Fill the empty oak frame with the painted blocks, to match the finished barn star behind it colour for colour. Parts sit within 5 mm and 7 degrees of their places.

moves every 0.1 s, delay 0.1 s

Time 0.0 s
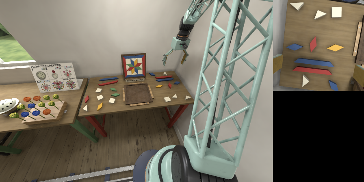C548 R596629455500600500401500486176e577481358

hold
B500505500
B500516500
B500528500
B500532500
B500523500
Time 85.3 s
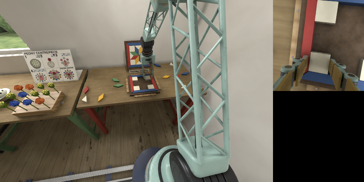C548 R534653441511599501402512487060e538483361

R503484502
R509482506
R519486515
R529494525500499501500
R539500533499499502500
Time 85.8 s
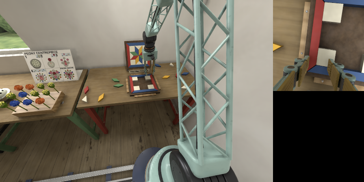C548 R540646445511599502402511487052e541480358

R546500538500499502500
R549501542500499502500
R549501542
R550501542501499501500
R550501542502498501500
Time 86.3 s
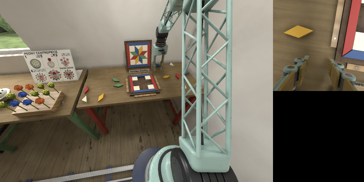C548 R564645466507600499401506485052e556490370

R550501542502498501500
R549501542502499501500
R550501542502499501500
R550503542502499501500
R549505542502499501500
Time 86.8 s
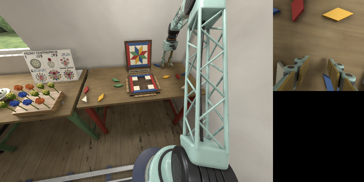C548 R591645489502600499402502482052e572507383

R547508541502499501500
R542512535
R533515528502500500500
R521513518
R511510510
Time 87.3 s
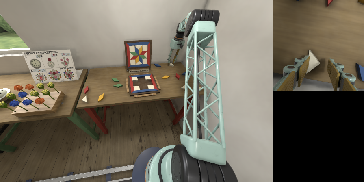C548 R613650507499600498402499481052e587534396

R503504504
hold
hold
hold
R500505501
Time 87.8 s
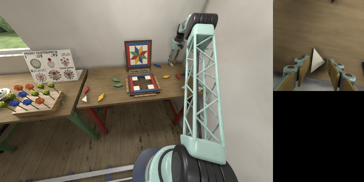C548 R614652508500600500402500481052e589537397

R500510501
R500512501
R500510500
R500505500
R500503500
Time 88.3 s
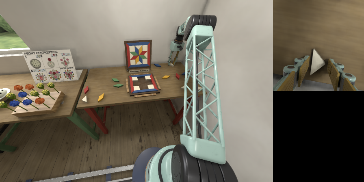C548 R614656508500600500402500481052e589539398

hold
R500500500500500500460
R500500500500500500460
R500500500500500500460
R500500500500500500460
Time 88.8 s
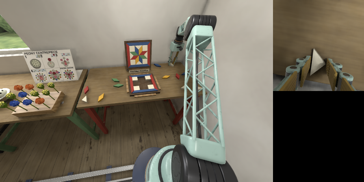C548 R614657509500600500402500481038e589539398

R500500500500500500490
R500500500500500500490
R500500500500500500490
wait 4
R500494500
R499487500
R498479499
R496476496
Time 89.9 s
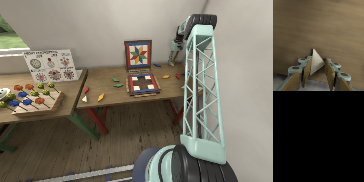C548 R614654509500600500402500481037e589538398

R489479488
R481484478500500499500
R471491468500500498500
R463496460499501497500
R459498456499501497500
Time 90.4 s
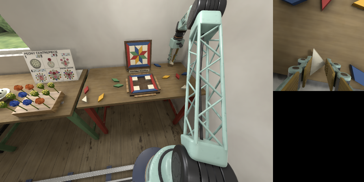C548 R606645500501600502402502481037e583520390

R457498454498501498500
R457498452498501498500
R457500452497501498500
R457499452497501498500
R457499453498501498500
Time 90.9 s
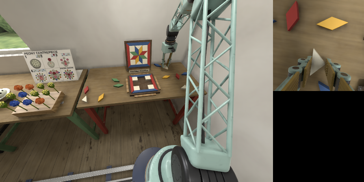C548 R583645475508600503402508483037e567495374

R456499453498501498500
R456500453497501499500
R457500453497501499500
R458500453498501498500
R457501454498502498500
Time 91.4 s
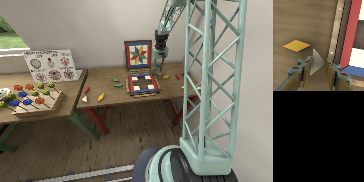C548 R560645448512599503402513485037e552480359

R458503455498502498500
R464505461
R471506469498500500500
R481506480
R490504491498501500500
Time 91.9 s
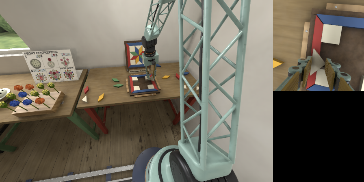C548 R540646426517598504402517486037e538472348

R497503498
hold
hold
hold
R500501500
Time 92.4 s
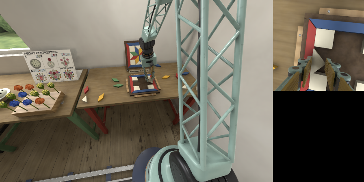C548 R537648423517599502402517487037e537473348

R500504500
R500508500
R500511500
R500511500
R500509500
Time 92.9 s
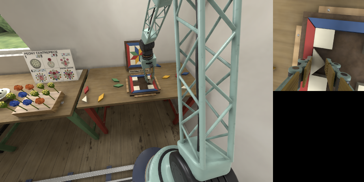C548 R537652423517599502402517487037e536474350

R500506500
R500503500
hold
R500500500500500500510
R500500500500500500506
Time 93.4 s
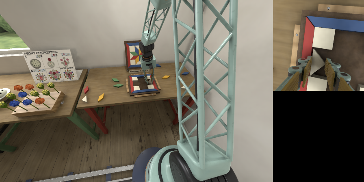C548 R537654423517599502402517487037e536476352

hold
hold
hold
R503500501
R505500501
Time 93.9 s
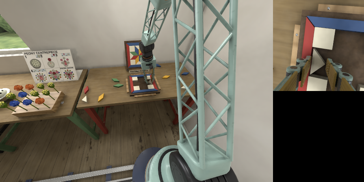C548 R537654423517599502402517487043e536476352

R505500501
hold
R501500500
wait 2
R499500500
hold
R499495500
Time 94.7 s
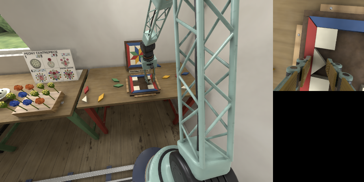C548 R538654424517599502402517487043e537476352

R500489499500500500508
R504483499500501501500
R511482499501503501500
R524486497501508501500
R536493494501512502500
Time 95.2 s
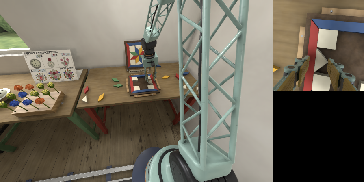C548 R540647423516599503402517489051e539472348

R550498493502516503500
R558499491502519503500
R562500490502521502500
R562500490502521502500
R562500490502521501500
